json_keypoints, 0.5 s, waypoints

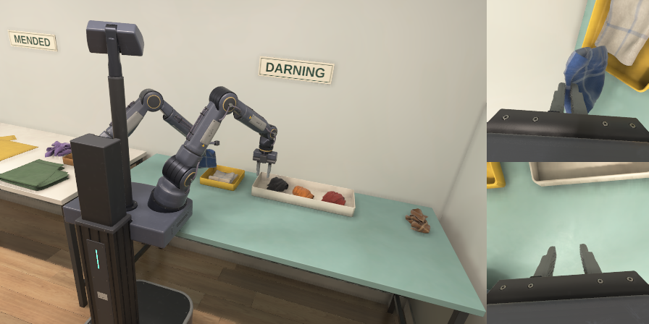R 391 -490 211, 0 0 -100, 1 -100 0, 41. L 590 -92 200, 80 18 -58, -56 -13 -82, 10. Base. Camera -972 -731 861, 89 23 -40, 28 -96 8
{"right": {"points": [390.9, -489.5, 331.5, 391.1, -459.4, 211.4, 391.5, -519.9, 211.5]}, "left": {"points": [494.1, -114.1, 269.0, 581.4, -93.9, 187.8, 598.0, -90.0, 212.0]}, "base": [0.0, 0.0, 0.000]}

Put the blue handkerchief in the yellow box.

{"right": {"points": [389.4, -491.2, 331.2, 389.6, -461.1, 211.2, 390.0, -521.6, 211.2]}, "left": {"points": [503.3, -196.9, 262.1, 594.7, -196.3, 183.1, 610.7, -196.3, 206.7]}, "base": [-0.1, 0.1, 0.000]}
